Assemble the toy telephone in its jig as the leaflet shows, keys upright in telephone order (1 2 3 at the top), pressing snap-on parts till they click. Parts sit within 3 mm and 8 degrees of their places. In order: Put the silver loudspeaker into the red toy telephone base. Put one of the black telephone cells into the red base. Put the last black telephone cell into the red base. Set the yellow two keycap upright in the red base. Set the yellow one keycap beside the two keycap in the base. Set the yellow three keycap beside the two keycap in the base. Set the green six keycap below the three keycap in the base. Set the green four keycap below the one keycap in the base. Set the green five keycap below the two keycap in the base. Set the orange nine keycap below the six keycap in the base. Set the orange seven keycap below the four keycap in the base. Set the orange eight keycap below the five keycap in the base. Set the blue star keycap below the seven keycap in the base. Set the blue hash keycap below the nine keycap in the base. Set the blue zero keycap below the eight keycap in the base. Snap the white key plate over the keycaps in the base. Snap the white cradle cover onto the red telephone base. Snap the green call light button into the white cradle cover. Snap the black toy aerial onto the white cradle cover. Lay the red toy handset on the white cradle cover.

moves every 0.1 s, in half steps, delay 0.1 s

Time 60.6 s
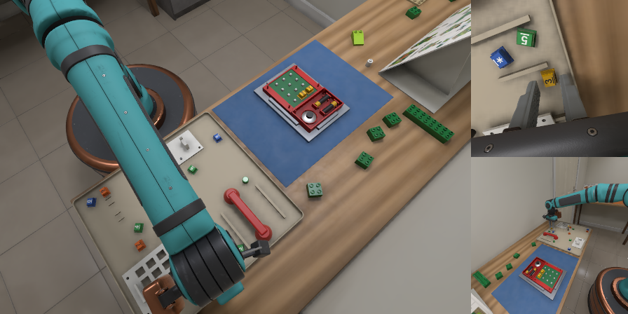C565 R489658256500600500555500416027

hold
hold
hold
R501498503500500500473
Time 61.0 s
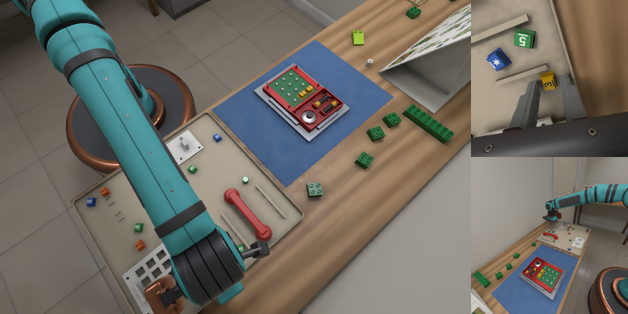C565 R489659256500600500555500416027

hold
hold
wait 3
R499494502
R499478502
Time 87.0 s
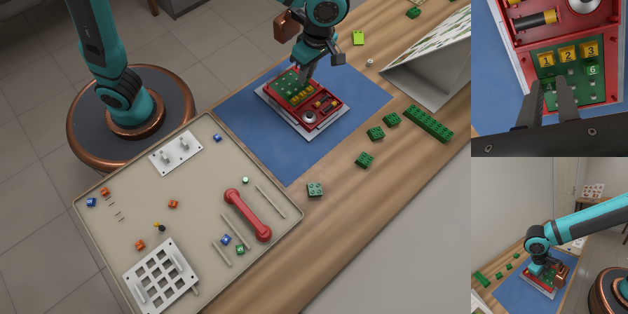C565 R545649379500600500423500437017

hold
hold
R497506500
R497514500
R497518500
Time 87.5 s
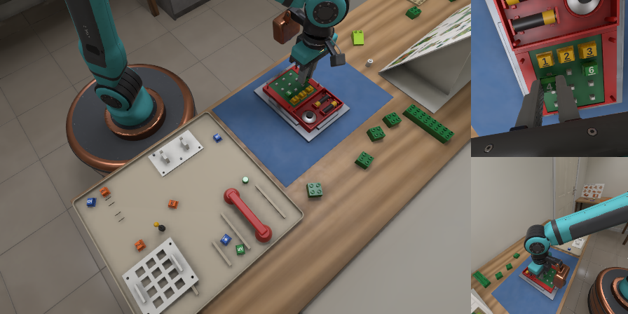C565 R544649379500600500423500437017

R497518500
R497516500500500500500
R497514500
R497512500
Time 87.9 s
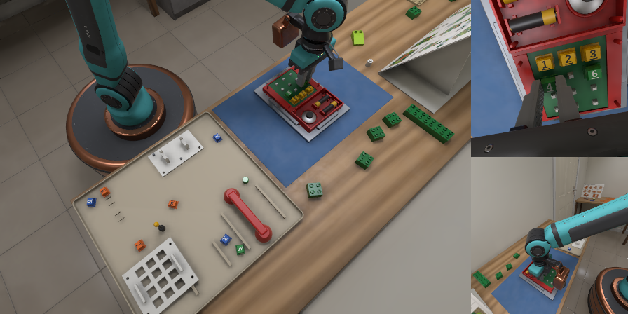C565 R544653379500600500423500437017

hold
R497504500
hold
hold
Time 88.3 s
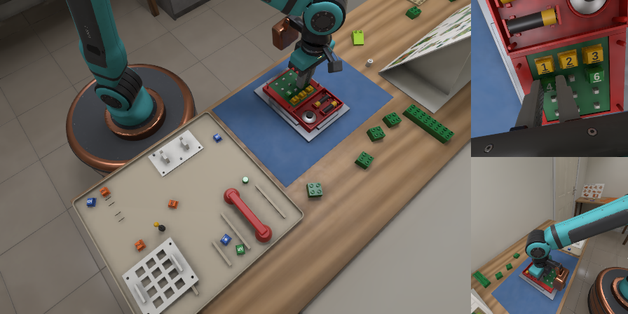C565 R545654379500600500423500437017

hold
R497498500500500500510
R497498500500500500505
hold
hold
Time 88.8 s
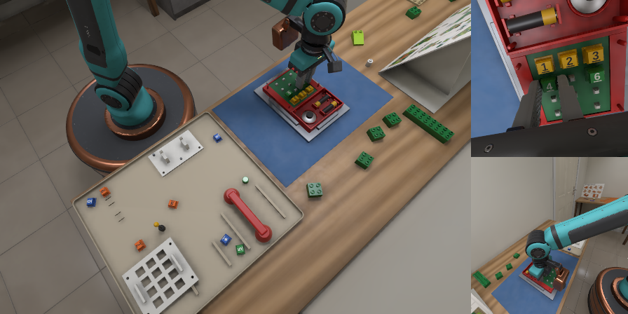C565 R544654379500600500423500437022

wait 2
R498478499
R495462493500502500500
R478452467502516501500
R458456435503532503500
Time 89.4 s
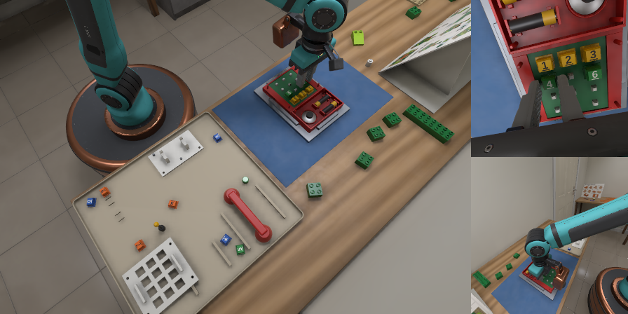C565 R544651379500600500422500437022

R438468398506550502500
R425480375506562502508
R419488361506572501500
R418494356507578504500
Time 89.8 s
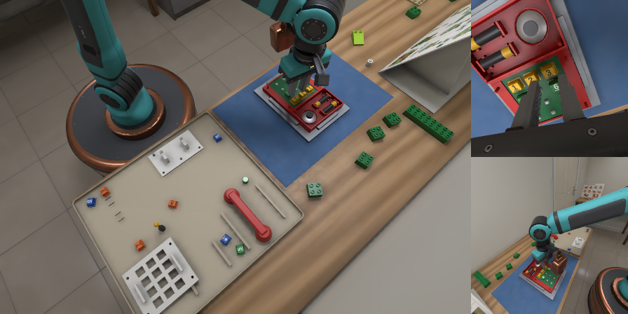C565 R536647364499600503409500459030

R420496353507582503500
R422498353508586502500
R426498349508588501500
R429496350508590498500
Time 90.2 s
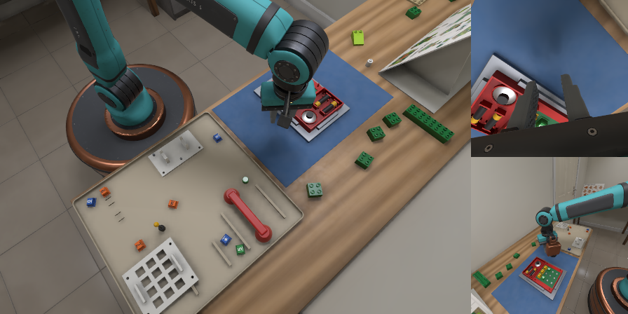C565 R524647341500600508400500502030

R432498345508590497500
R436498344505590497500
R441498343505588496500
R445498342505588496500
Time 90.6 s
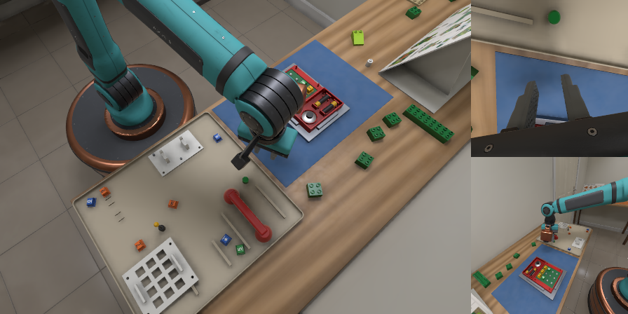C565 R514646317506599511412500548030

R448498340504586495500
R449498339503584495500
R453500340503578494500
R455502347502572494500
